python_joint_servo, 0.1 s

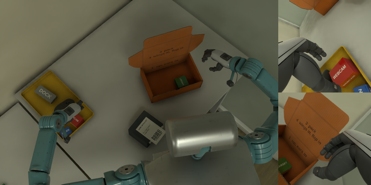R joints 55 54 -16 129 64 -75 27, 539 -220 954, 25 24 -94, 87 38 32, 34, tips 16 23 124, 21 71 126, 4 72 125. L joints 58 95 -46 112 106 -47 -46, 492 418 854, 21 15 -97, -60 80 0, 78, tips 15 0 124, 21 -93 126, 4 -93 125. Torso joints 158. Base. Camera -43 236 2180, 39 -9 -92, -25 -97 -1
right.servo_j([0.963, 0.949, -0.278, 2.245, 1.119, -1.316, 0.471])
right.gripper.move(0.034)
right.move_thumb(0.016, 0.023, 0.124)
right.move_index(0.021, 0.071, 0.126)
right.move_middle(0.004, 0.072, 0.125)
left.servo_j([1.005, 1.657, -0.802, 1.960, 1.841, -0.822, -0.795])
left.gripper.move(0.078)
left.move_thumb(0.015, 0.000, 0.124)
left.move_index(0.021, -0.093, 0.126)
left.move_middle(0.004, -0.093, 0.125)
torso.move(0.158)
base.move(0.000, 0.000, 0.000)

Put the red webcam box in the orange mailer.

right.servo_j([0.962, 0.950, -0.276, 2.246, 1.120, -1.315, 0.471])
right.move_middle(0.004, 0.071, 0.125)
left.servo_j([0.967, 1.637, -0.840, 1.943, 1.820, -0.758, -0.820])
left.move_thumb(0.015, -0.001, 0.124)
